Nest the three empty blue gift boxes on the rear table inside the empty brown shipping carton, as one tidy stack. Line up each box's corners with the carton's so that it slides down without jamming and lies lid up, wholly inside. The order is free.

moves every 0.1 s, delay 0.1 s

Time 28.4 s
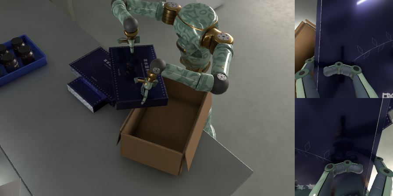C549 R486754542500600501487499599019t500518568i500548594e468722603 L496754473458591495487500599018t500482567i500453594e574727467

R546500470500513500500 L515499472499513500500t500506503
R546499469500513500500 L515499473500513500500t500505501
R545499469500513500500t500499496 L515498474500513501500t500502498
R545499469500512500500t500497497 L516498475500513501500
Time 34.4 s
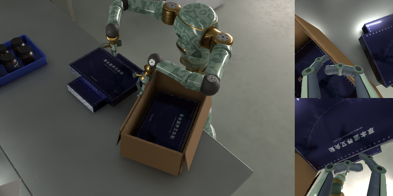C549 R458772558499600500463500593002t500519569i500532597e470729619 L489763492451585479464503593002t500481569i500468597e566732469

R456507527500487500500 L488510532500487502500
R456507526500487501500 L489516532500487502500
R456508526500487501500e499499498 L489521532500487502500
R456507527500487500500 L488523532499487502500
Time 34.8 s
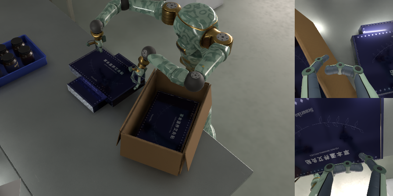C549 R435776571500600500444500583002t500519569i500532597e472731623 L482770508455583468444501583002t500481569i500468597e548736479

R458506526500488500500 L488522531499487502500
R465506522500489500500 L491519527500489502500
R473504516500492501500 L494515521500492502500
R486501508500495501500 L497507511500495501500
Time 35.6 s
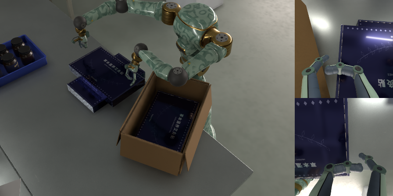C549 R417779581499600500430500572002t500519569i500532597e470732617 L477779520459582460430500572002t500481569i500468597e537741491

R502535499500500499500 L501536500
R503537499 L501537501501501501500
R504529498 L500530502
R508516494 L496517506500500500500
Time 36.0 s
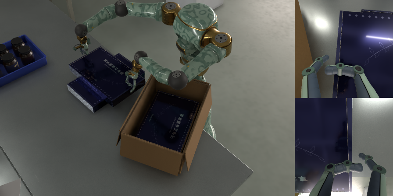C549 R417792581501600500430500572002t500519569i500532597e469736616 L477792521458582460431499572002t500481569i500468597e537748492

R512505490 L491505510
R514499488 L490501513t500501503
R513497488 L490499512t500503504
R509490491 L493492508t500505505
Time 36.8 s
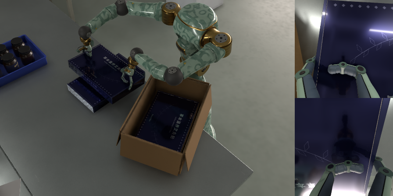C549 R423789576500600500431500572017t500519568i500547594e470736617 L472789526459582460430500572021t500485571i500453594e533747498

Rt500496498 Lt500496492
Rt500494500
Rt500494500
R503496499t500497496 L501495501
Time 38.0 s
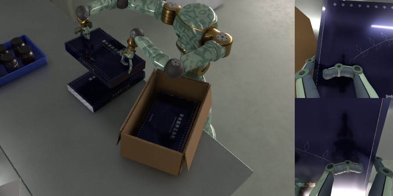C549 R425757574500600500433500574018t500519569i500548594e470726618 L473758523458582461433500574018t500481563i500452594e533733495

R548488477500514500500 L521488459500514501500
R550495475500514500500t500498496 L521495458500515500500
R551498475501514500500t500496498 L520498460500515500500
R551498475500514500500t500494500 L519498461500514500500
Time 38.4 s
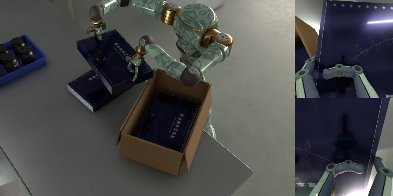C549 R447754564500600500451500587019t500517566i500547594e471724621 L482754503450582472451500587018t500481563i500453594e552730476

R550499474500514500500t500499500 L519498462500514500500
R549499473500514500500t500502501e495493483 L519498464500514501500
R549499473500513500500t500505499e495489479 L518498465500514501500
R550499473500513500500t500503501e494492473 L517499466500514500500
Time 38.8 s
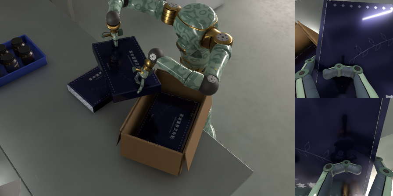C549 R465754554500600500468500595020t500517567i500548594e470723617 L489754488445582481467499594018t500481563i500452594e565732469

R549499472500513500500t500502502e494493466 L517499467500514500500
R548498471500513500500t500500503e496489461 L517498468499514500500
R547499471500513500500 L516498470499514501500
R547499471500513500500 L516498471500514501500
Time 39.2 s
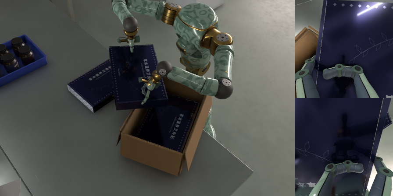C549 R488754541500600501489499599018t500519569i500548594e468718600 L496755472443582494489500599018t500481563i500452594e582734465

R547499470499513500500 L516498472500514500500
R546499470499513500500t500498496 L515499473500513500500
R545499470500513500500t500497497 L515498475500513500500
R545499469500512500500t500496498 L515498476500513500500
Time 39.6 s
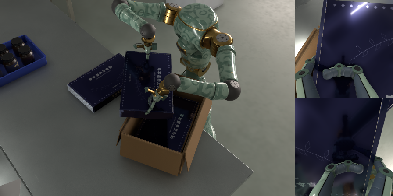C549 R505754530500600500506500600019t500518567i500548594e470715585 L502755460443582504506500600018t500481563i500452594e587735465

R545499468500512500500t500499500 L515498476500513501500
R544498468500513500500t500502502e527490452 L515498477500513501500
R543499468500513500500e531491455 L515498478499513500500
R542499469499512500500t500502503e533493459 L514497480499513500500
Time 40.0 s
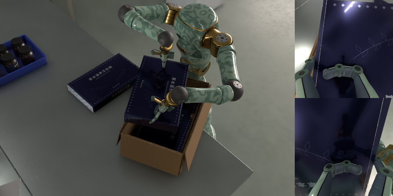C549 R527754515500600501527499596019t500518568i500548594e483709559 L509755447444582515526500597018t500481563i500452594e590735465

R535499473499510500500 L512497484500511500500
R526499479500508500500t500501501 L510498489500509500500
R515499488500505500500t500499496 L506497496
Rt500497497
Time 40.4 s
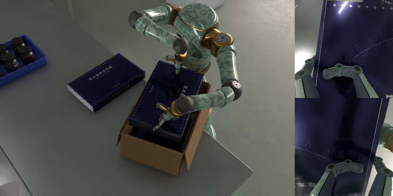C549 R539755506500600501538499593018t500519568i500548594e493708549 L513755441447582522537499593018t500481563i500452594e588735465

Rt500495499 L500497504
Rt500499499
Rt500502501
L501497503500501501500
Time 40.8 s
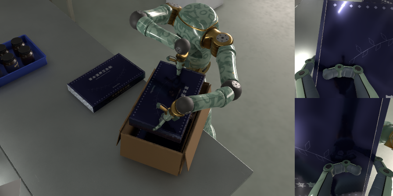C549 R539755506500600501538499593021t500516566i500548594e493708548 L513755441447582522537500593018t500481563i500452594e588735465

R499501500t500502502 L501499504
R498513502t500501502 L500511506
R497526503t500501502 L498525507
R497536502 L498535505
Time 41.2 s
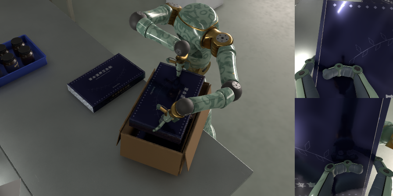C549 R539761506500600501538499593018t500518568i500548594e492711548 L513761442447582522538500593018t500481563i500452594e589737465

R498541500 L500540504
R499542500 L501542504
R500542500 L501542504
R499541500t500499497 L500540504
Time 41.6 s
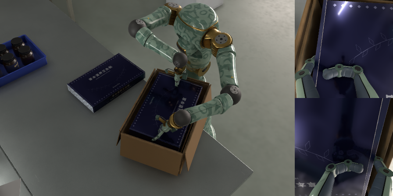C549 R539779506500600501538499592018t500519569i500548594e492720545 L513780442447582522538500593018t500481563i500452594e589745466

R499538500t500497497 L500536504
R499529500t500495499 L500528504
R499520500t500499499 L501520504
R499510500t500502501 L501510504
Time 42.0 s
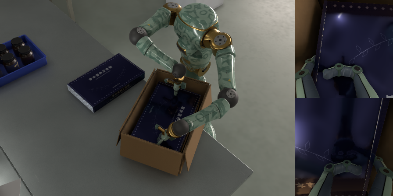C549 R539792507500600501538499593021t500515566i500548594e492727544 L512792442447582522538500593018t500481563i500452594e588749467

R499503499
Rt500502502 L500501503
Rt500501502
Rt500501502
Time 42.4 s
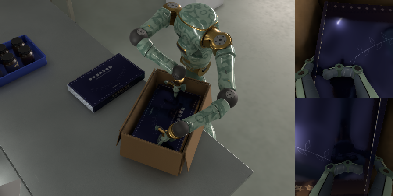C549 R539794507500600501538499593018t500518568i500548594e492729544 L512794442446582522538501593018t500481563i500453594e588751468

R499499501 L500500502
R502498507 L497500496
R504494513 L495496490
R503476510t500498496 L496479493t500500502i500507502
R501456504t500499498 L498459499t500500501i500506501
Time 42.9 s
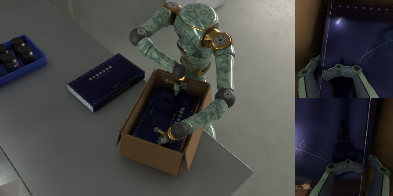C549 R540793509500600501538499592008t500519569i500538596e492728544 L511794439447582522538500592008t500481563i500463596e585751468

R501447502t500499500 L501451502
R499447503t500501501 L501450503
R492453506499498501500t500501501 L498452506
R483462511499495503500t500501501 L495457511500498499500
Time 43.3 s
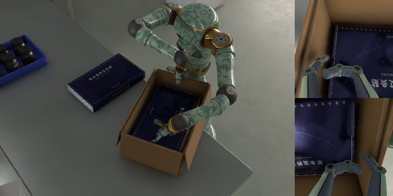C549 R540772510500600501538499592003t500518568i500532597e490717547 L511775439447582522538500592003t500481563i500468597e586743466

R470478518499491505500t500500502 L491472523500493497500e501486498
R459493524499487507500 L486487535500487496500
R454500527499486508500e475496537 L481495542501485496500
R454501527499486508500 L480498544501485496500
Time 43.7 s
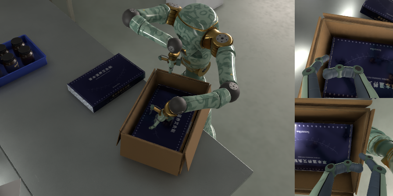C549 R524762518492600498523504597002t500519570i500532597e480710563 L506762450448584515526498597002t500481564i500468597e586737465

R455501527498486508500 L480500545501485495500
R455501526498486508500 L480500545501484495500
R455504526499487508500 L479499545501484495500
R456508526499487508500 L479500545501485495500
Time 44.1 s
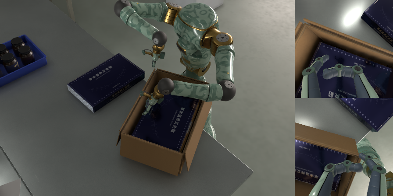C549 R506763528482598493504508600002t500519570i500532597e473711578 L498763466451587506506496600002t500481563i500468597e581736466

R457513526498487508500 L480500545501485496500
R458517526498487508500 L480500545501484496500
R458518525499487508500e498517548 L481504544502485495500
R457517525499487507500e503516548 L481510542502485495500
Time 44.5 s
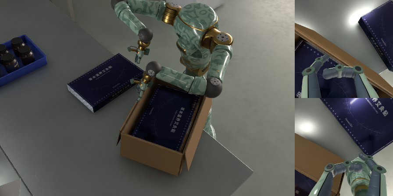C549 R484769540472595486481509598002t500518570i500532597e468719604 L487763488458591496480495598002t500481564i500468597e562734470

R458517524499487507500e506516547 L482517540501486496500
R458518524499487508500 L483522538501487496500
R458517524499487508500 L484524537501487496500
R458517524498486508500 L484524537501487496500
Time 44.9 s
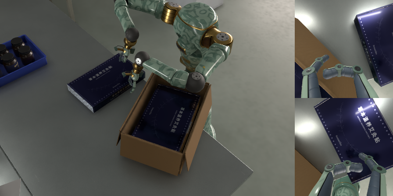C549 R465777551465591478461508592002t500519570i500532597e472726624 L479772505466593490460495591002t500481563i500468597e547736480

R458517524498486508500 L484524537501487496500
R458517524499487508500 L484524537500487497500
R459517524499487508500 L484525536500487497500
R460517523499487507500 L484523535501488496500
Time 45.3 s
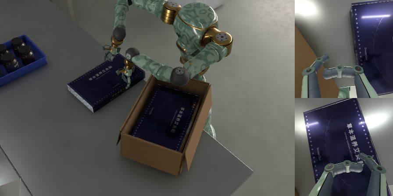C549 R448784560461587469445505583002t500518570i500532597e477730633 L472781520473595485444497583002t500481564i500468597e536740491

R465514520499489506500 L487520530501490497500
R474510515499492505500 L490515523501492498500
R487505508500495503500 L496508512
L500501504500499500500
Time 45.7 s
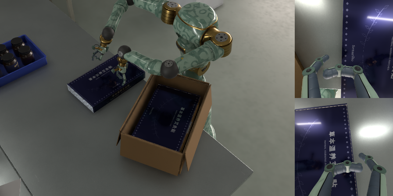C549 R431791569459582461431500573002t500519570i500532597e480733637 L465791533481597482431500573002t500481563i500468597e527745508

R502498499500500501500 L502499500
R502498499
hold
hold
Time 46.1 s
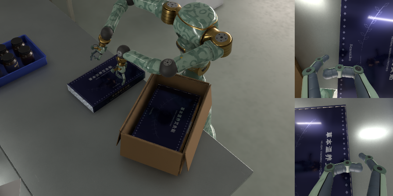C549 R431791569458582461431499572002t500518570i500532597e480733637 L465791534481596482431500572002t500481564i500468597e527745508

hold
hold
L502498500
hold
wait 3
